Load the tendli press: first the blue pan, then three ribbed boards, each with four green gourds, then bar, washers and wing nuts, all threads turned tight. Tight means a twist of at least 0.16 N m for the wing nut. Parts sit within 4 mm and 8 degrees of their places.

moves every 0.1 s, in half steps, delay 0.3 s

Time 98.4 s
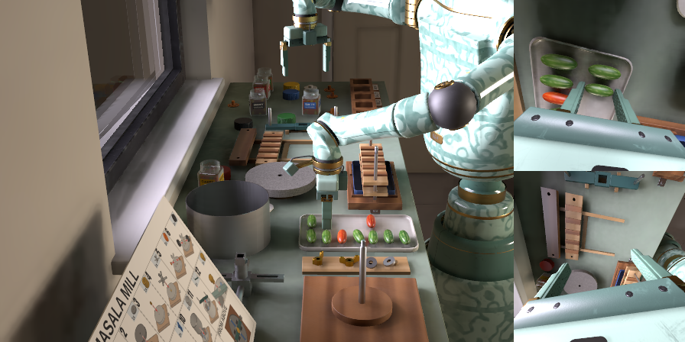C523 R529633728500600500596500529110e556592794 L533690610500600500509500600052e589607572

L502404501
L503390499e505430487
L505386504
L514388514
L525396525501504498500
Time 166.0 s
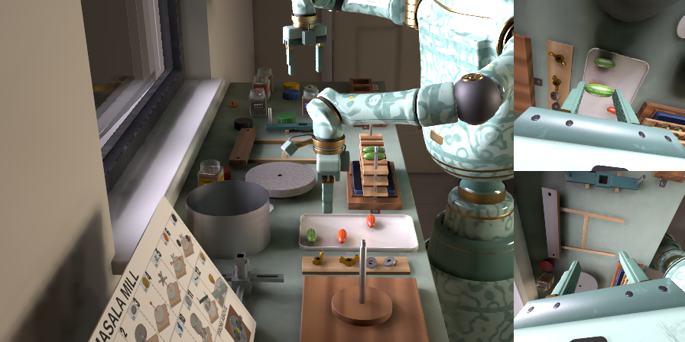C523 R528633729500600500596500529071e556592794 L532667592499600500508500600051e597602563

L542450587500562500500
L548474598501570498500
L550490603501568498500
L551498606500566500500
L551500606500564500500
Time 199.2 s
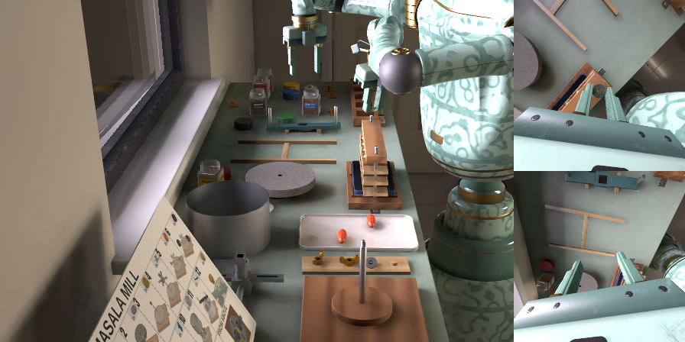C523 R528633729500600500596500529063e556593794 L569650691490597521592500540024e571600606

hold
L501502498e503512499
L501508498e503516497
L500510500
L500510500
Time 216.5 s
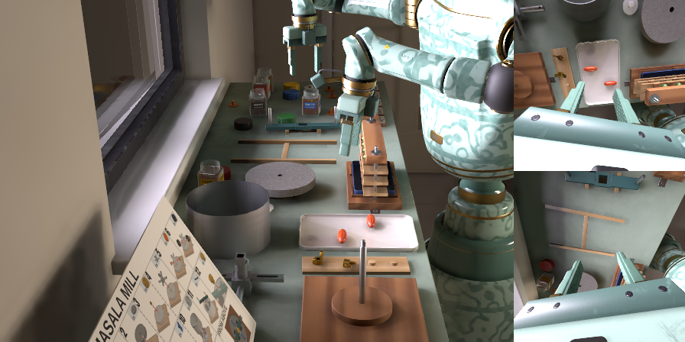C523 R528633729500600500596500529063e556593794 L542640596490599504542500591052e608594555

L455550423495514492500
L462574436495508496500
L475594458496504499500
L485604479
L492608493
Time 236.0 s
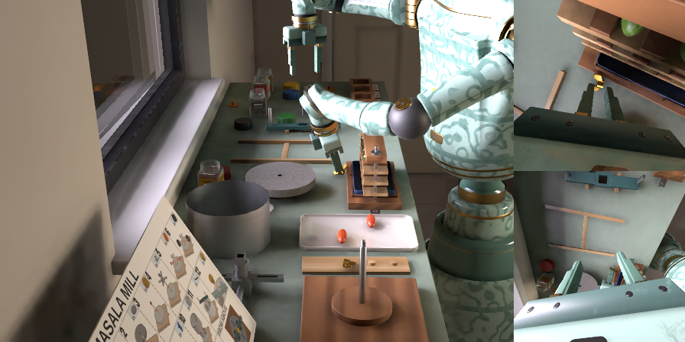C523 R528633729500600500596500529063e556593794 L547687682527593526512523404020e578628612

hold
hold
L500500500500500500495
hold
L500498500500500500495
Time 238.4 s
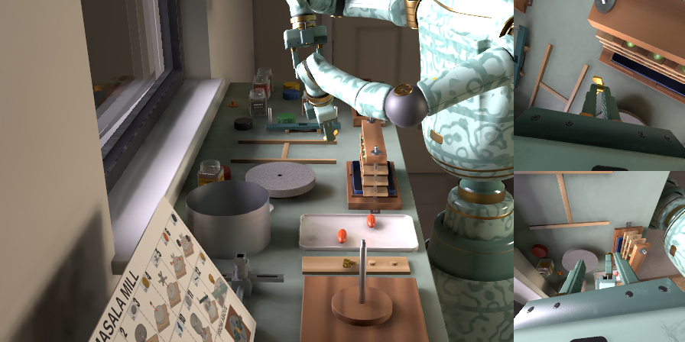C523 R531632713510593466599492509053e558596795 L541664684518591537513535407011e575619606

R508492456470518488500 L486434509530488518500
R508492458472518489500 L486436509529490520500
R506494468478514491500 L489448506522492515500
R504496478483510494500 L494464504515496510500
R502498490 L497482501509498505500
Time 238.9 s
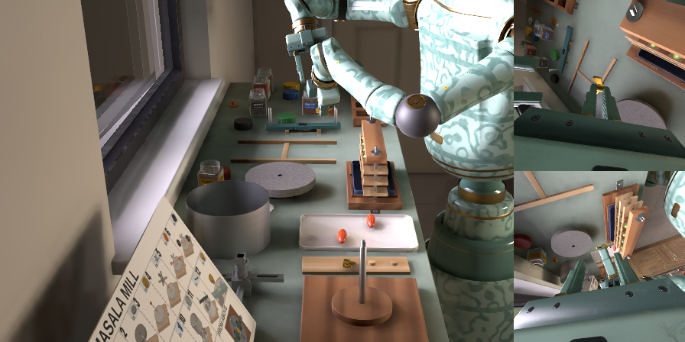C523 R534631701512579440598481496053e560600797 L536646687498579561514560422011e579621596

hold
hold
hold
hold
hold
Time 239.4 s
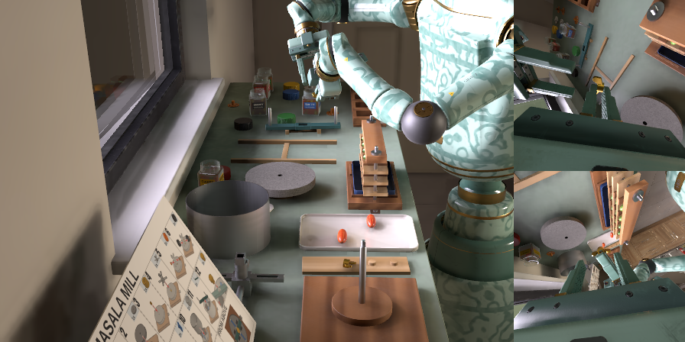C523 R534630696511571430597476491053e562602798 L535638688489571570511571430011e581624594

L501500503
hold
L501500503
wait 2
R507512488
R511526476503498503500
R511530472
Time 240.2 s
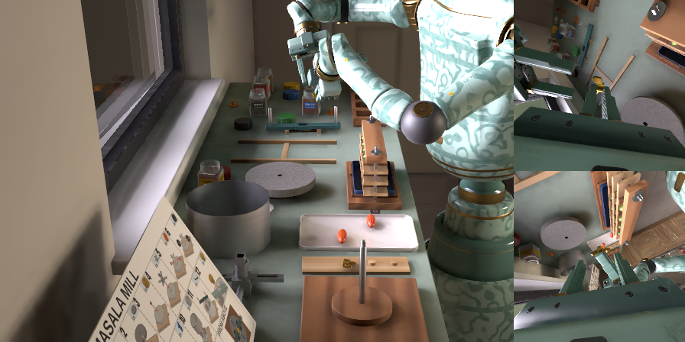C523 R534630696511571430597476491053e562602798 L535638688489571570511571430011e581624594

R508528473502498501500
R506522479
R504516484
R503508493
R501502496
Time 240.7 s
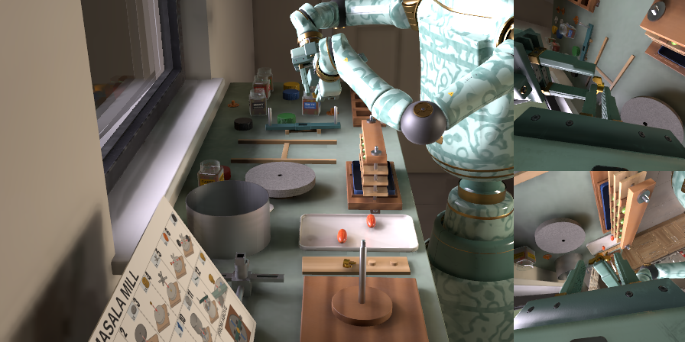C523 R536636691511572431597477492053e559605795 L535638688489571570511571430011e581624594

hold
hold
R502498501499500502481
hold
R502500501500500500500
hold
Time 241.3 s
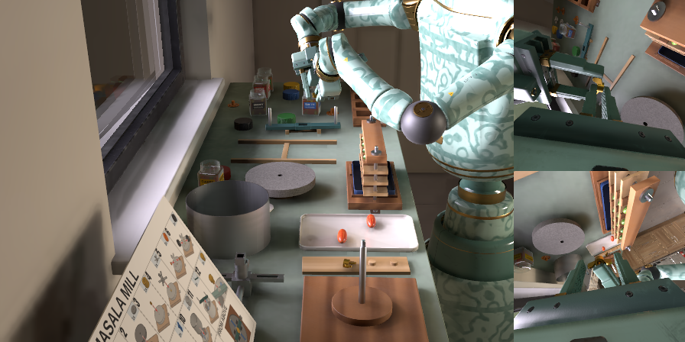C523 R537638689512572431597477492053e557606793 L535638688489571570511571430011e581624594

hold
R500498500500500500491
hold
hold
L500500500500500500509
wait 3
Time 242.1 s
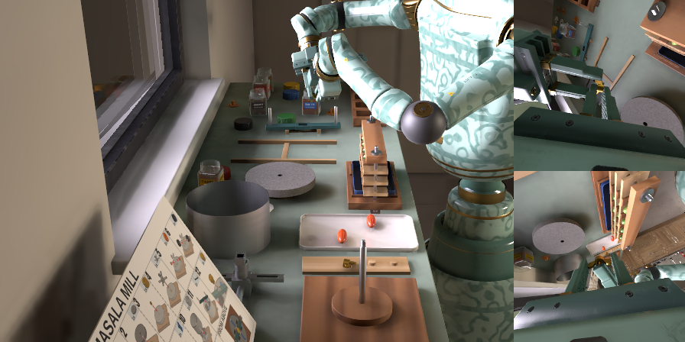C523 R537638689511572431597478492041e557606793 L535638688489571570511571430011e581624594

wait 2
L504488489
L507476477
L507462464
L508458452498498499500
L508464430495492496500
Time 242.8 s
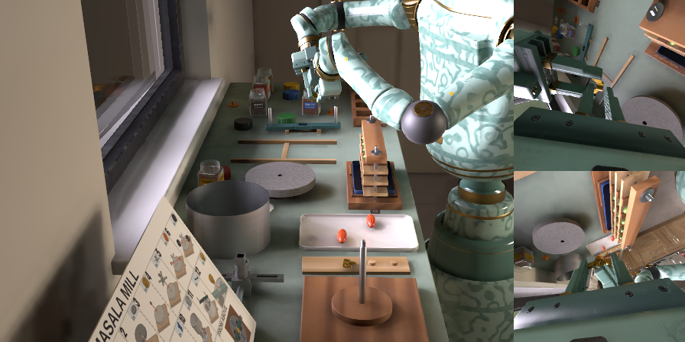C523 R536638689511572431597477492041e557606793 L535638687489571570511571430020e581623593

L507478409490486492500
L505496393485480488500
R503500497500498500500 L503512387482474485500
R508500490503484503500 L502518385480472484500
R515502482505466508500 L502518385480472484500
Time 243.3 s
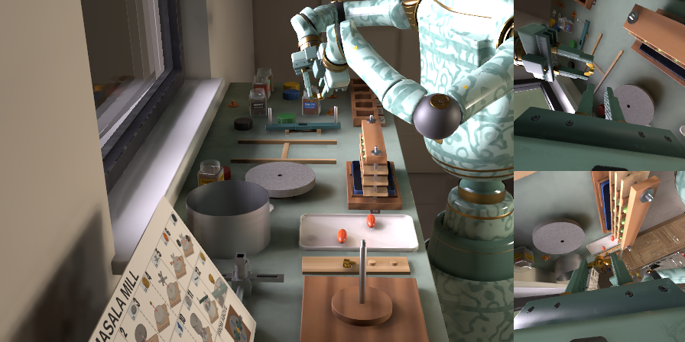C523 R536638689511572431597477492041e558606793 L536629669486574566519567428020e585616582

R525502469508442514500 L502518385480472484500
R534504457511422517500 L503520386480472484500
R538504452514410520500 L502518383480472484500
R538506452514406520500 L502518383480472486500
R537506454514406520500 L503518386480472486500
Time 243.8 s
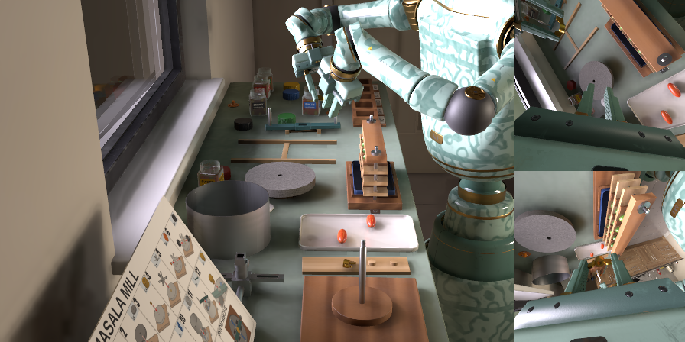C523 R540639684526576440596484522041e552608787 L537634639483586548546550427020e596608566

R534504455513406522500 L505516386480472484500
R530504456513406522500 L505516386480472484500
R527504457511406521500 L503516386480472486500
R526504454505406521500 L503516386480472486500
R525504452497406520500 L505516386480472486500
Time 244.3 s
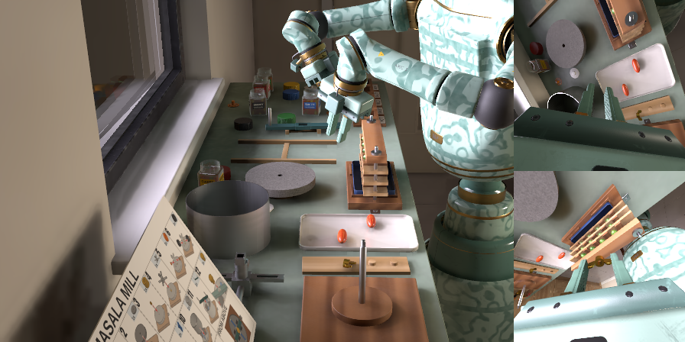C523 R549640672545588483549491587041e536606755 L537638608486595528569530435020e606602557

R524504449487406516500 L506518391480472484500
R523504447480406512500 L505526397480472486500
R523504445477408510500e518512432 L505540410484474487500
R524504443475408510500e518506443 L503558426487478491500
R522504442475406510500e519504445 L502580449491488495500
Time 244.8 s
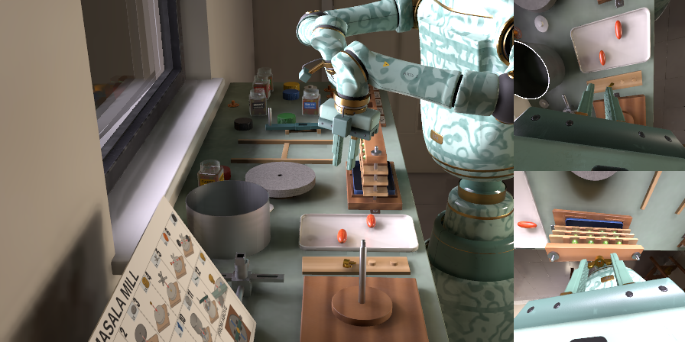C523 R555641660528595516467494594041e535600724 L539643579494599509587509451020e611598554

R522502442477406508500e522514448 L500598472
R523502440477408508500e522520453 L500608489
R524502443477412508500e524528460 L499602497
R519502456482430508500e520526471 L499582502
R513500471488452504500e511512483 L499554504
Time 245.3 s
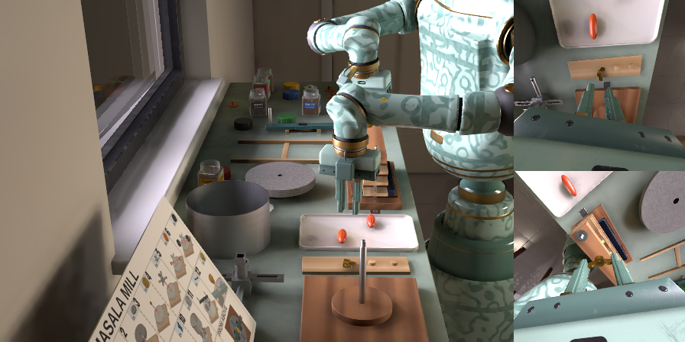C523 R561642644508599512407503537041e540603708 L539663564500600501593500462020e612604554

R508500486493476502500e503502493 L500528504
hold
hold
hold
hold
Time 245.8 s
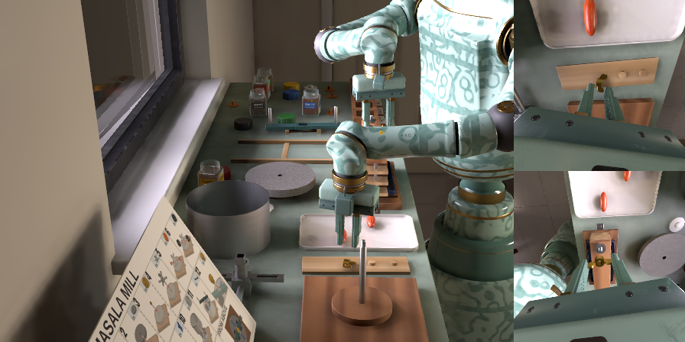C523 R564643635500600502400501490041e544607701 L540679564500600501592500462020e611613556

hold
L500498500
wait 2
L499498502
hold
R499502502
R498512499
R498524495
R498530495
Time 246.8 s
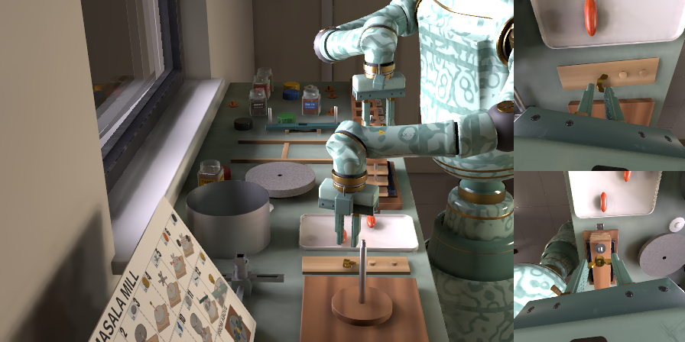C523 R564643635501600502400501491041e544607701 L539678564500600500592500462020e611613556

R501528498
R500516500
hold
hold
hold
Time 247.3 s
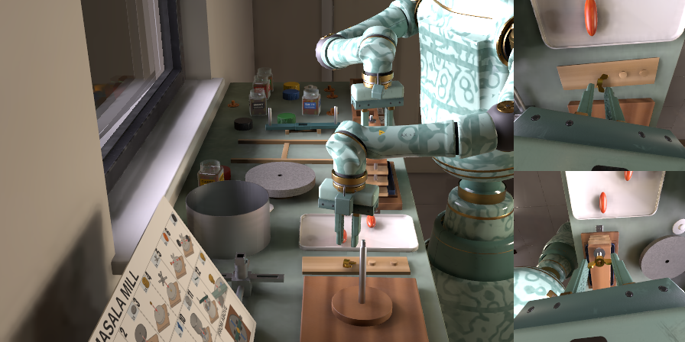C523 R564649635501600502400501491041e545612701 L539678564500600500592500462020e611613556

R502504501
R502508501
R502512501
R502512501
R502512501
R502510501
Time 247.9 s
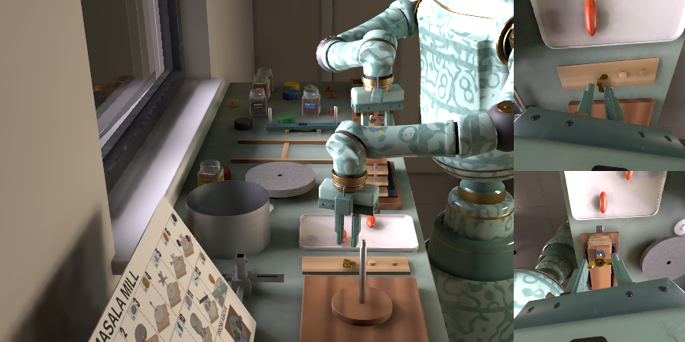C523 R564650635501600502400501491041e545613701 L539678564500600500592500462020e611613556

hold
hold
hold
R500504500
R500504500500508500500
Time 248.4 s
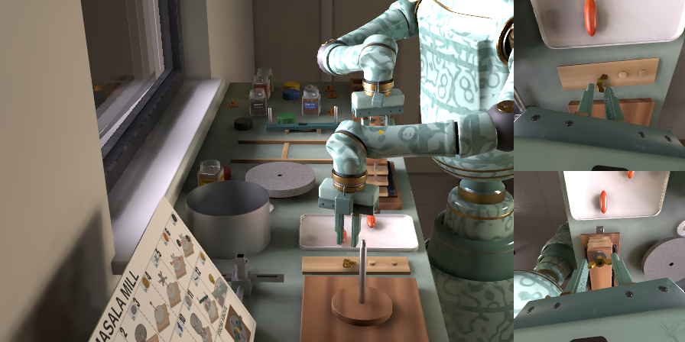C523 R564653635501600502400501491041e546615701 L539678564500600500592500462020e611613556

R500504500500546500500
R500504500500588500500e491480507
R500504500500612500500
R499504502503618499500
R499504502503618499500e489468506
R499504502503618499500
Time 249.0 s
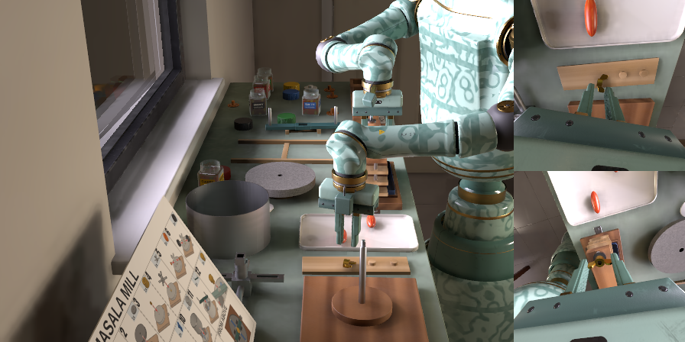C523 R564653635501600501402501522041e545613702 L539678564500600500592500462020e611613556

R499504502500618500500
R502504501500616500500
R502504501503616499500
R502504501503618499500e495466502
R502504501501618498500
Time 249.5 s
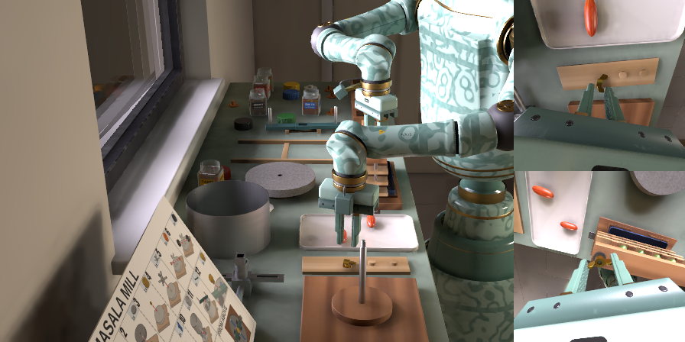C523 R563653635502600499470501595041e542603704 L539678564500600500592500462020e611613556

R502504501501618498500
R503504499503618499500
R504504500503618499500
R504502500500618500500 L501500498
R504502500500610500500
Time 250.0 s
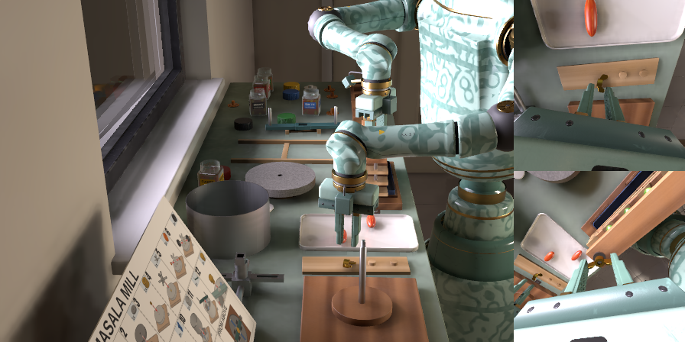C523 R563653636501600498559501580041e540593705 L539678564500600500592500462020e611613556

R503500499501570498500
R503496499501528498500
R503494499
R503490499
hold
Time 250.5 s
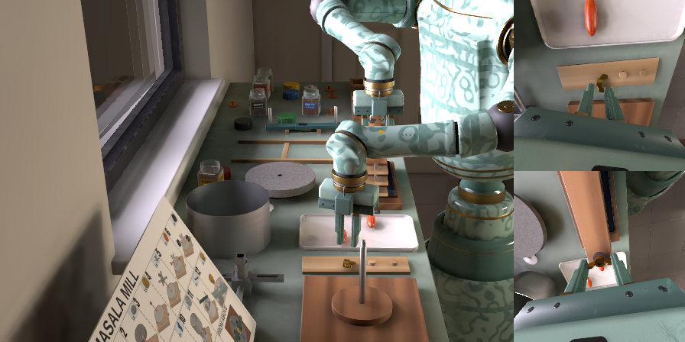C523 R564653636499600498600501491041e542583703 L539678564500600500592500462020e611613556

hold
R503494499
R500498500500500500510
R500500500500500500509
R499502502500492500500
R499502502499456502500
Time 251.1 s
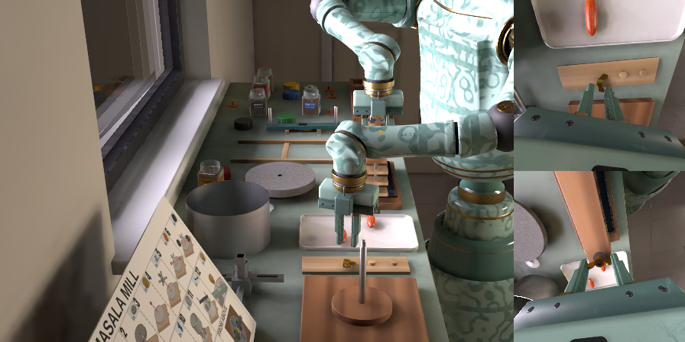C523 R564653636499600498599501488045e542582703 L539678564500600500592500462020e611613556

R499500502497416501500
R499500502500396500500e492548510
R499500502500392500500
R500500500499392502500
R500500500499392502500
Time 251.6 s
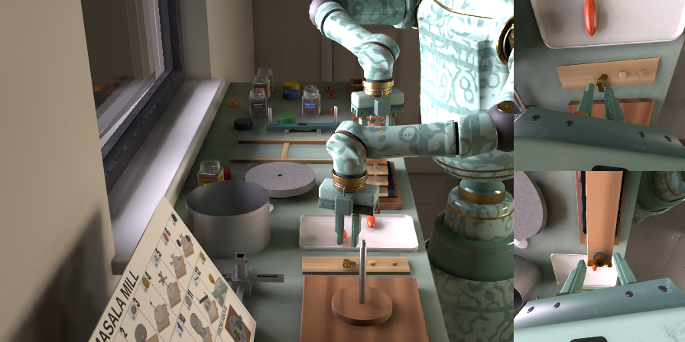C523 R564653636499600498598501518050e541586704 L539678564500600500592500462020e611613556

R500500500499392502500
R500500500500392500500
R500500500498392499500
R501500498498392499500
R500500500499392502500e508540495
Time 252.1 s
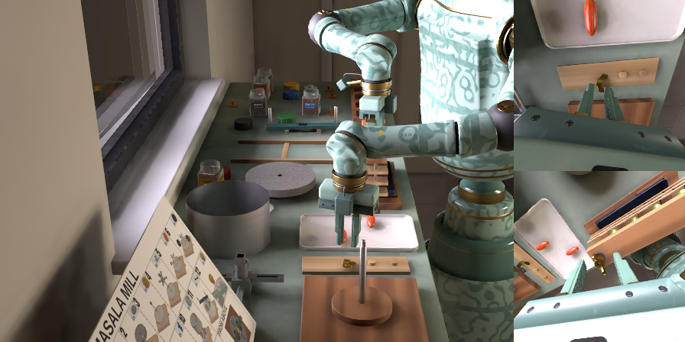C523 R563653636501600499531501595050e541597705 L539678564500600500592500462020e611613556

R503500499499392502500
R503500499497392501500
R503498499497392501500
R502498501499392502500
R502500501500398500500e514534492
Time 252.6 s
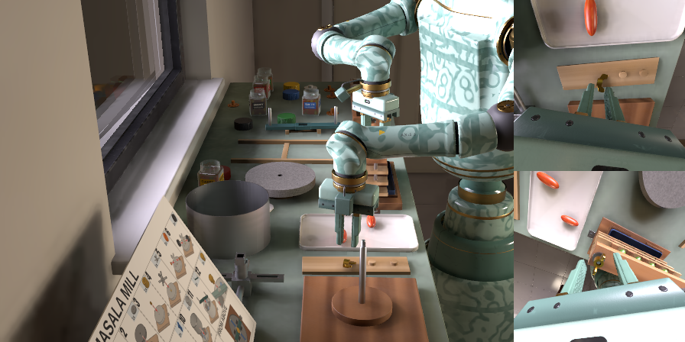C523 R563653635502600501438501578050e542606704 L539678564500600500592500462020e611613556

R502500501500434500500
hold
hold
hold
R502500501500500500500
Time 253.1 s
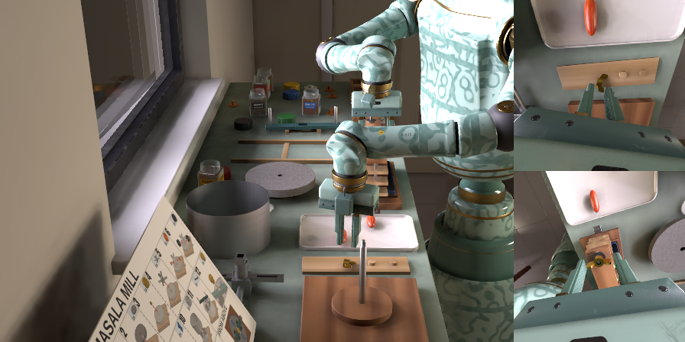C523 R563653635501600502401501512050e545614702 L539678564500600500592500462020e611613556

R504500501500500500483
hold
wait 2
R502498501500508500491
R502498501500544500500
R502498501500584500500
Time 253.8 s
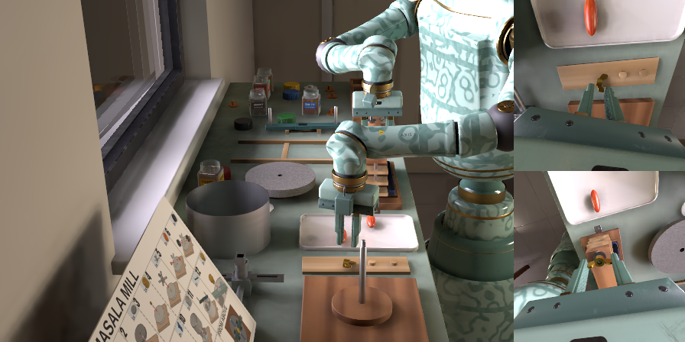C523 R564653635501600502401501512041e545614702 L539678564500600500592500462020e611613556

R502498501500606500500e489470506
R502498501503610499500
R502498501503610499500
R503498499501610498500
R503498499500610500500
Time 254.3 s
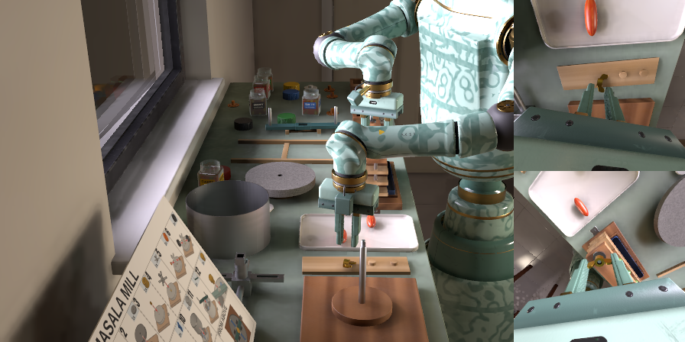C523 R564654635501600500419501558041e543610703 L539678564500600500592500462020e611613556

R503498499502610501500e496466500
R503498499503610499500
R501498498501610498500
R501498498501610498500
R501498498501610498500
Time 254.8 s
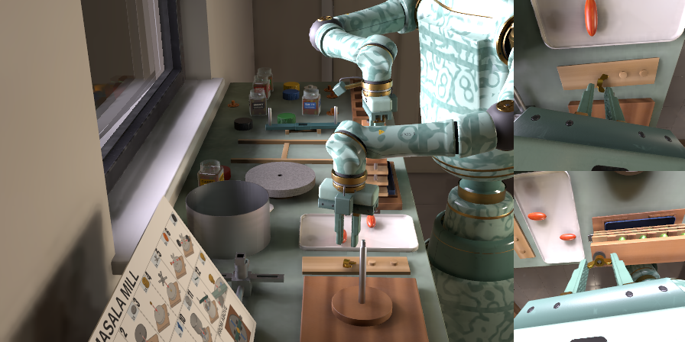C523 R564654635501600499505501600041e541600704 L539678564500600500592500462020e611613556

R501498498503610499500
R501498496503610499500
R501498496501612498500
R501498496500604500500e507466494
R501496496500566500500
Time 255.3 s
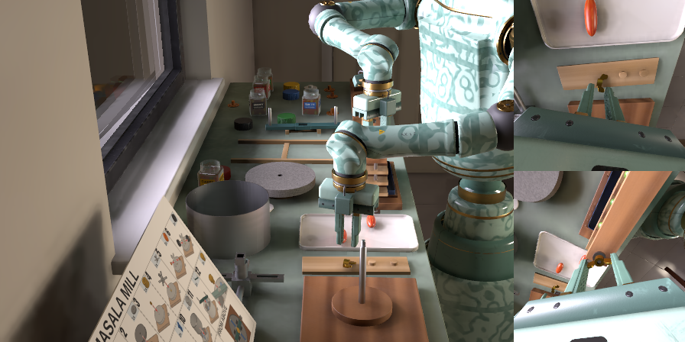C523 R564654635500600498586501551041e541590704 L539678564500600500592500462020e611613556

R501496496500526500510
R501496496498504499509
hold
hold
R499500502500492500500
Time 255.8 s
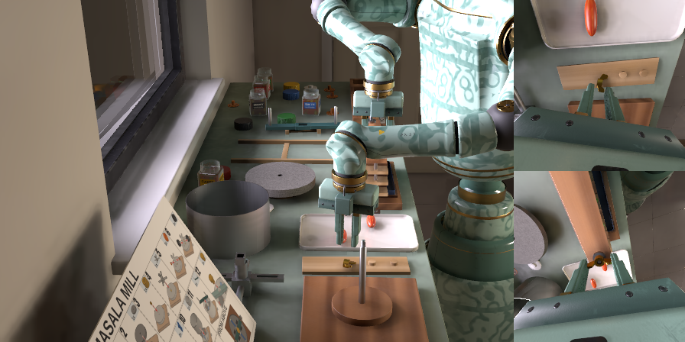C523 R564654635499600499598501483042e542582703 L539678564500600500592500462020e611613556

R501500503500456500500
R502500501500416500500
R500500500499396502500
R500500500499392502500
R501498503499392502500
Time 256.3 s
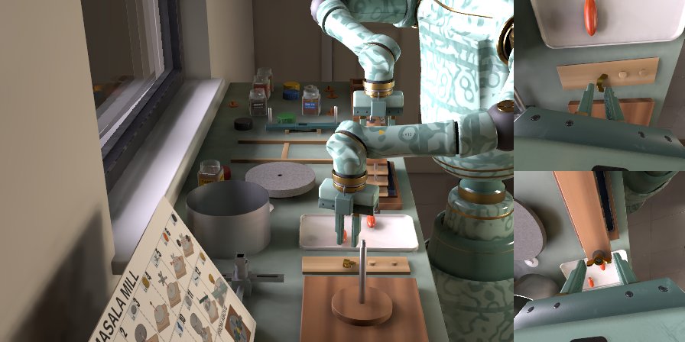C523 R564653635499600498599500488050e542584703 L539678564500600500592500462020e611613556

R501498503499392502500
R502500501500392500500
R502500501500392500500
R502500501497392501500
R501500503497392501500e504542500
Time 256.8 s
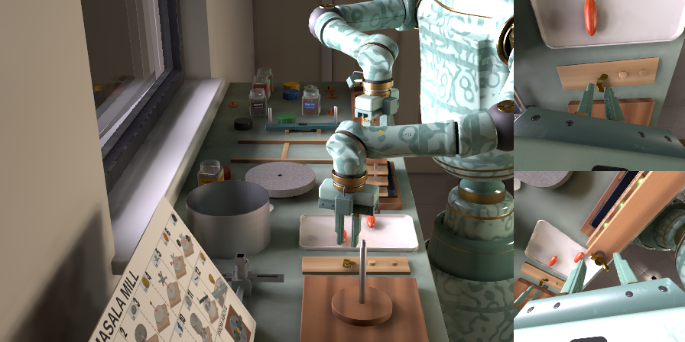C523 R564653635501600498569501573050e541594704 L539678564500600500592500462020e611613556

R499500502499390502500
R500500500499390502500
R502500501500392500500
R501500503500392500500
R501500503498392499500e512538496
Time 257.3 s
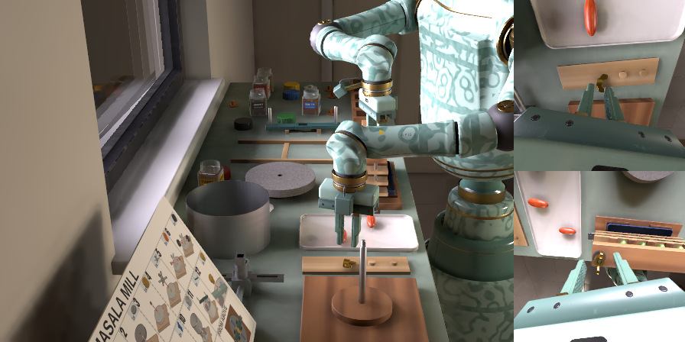C523 R564654635502600500468501595050e542604704 L539678564500600500592500462020e611613556

R500500500497400501500
R500500500499436502500
hold
R502498501500496500500
hold
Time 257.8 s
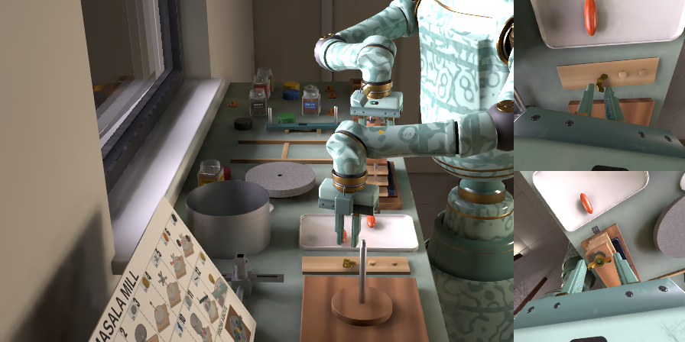C523 R564654635502600501404501527050e545613703 L539678564500600500592500462020e611613556

hold
R502500501500502500483
hold
R502500501500500500500
hold
R502500501500506500491
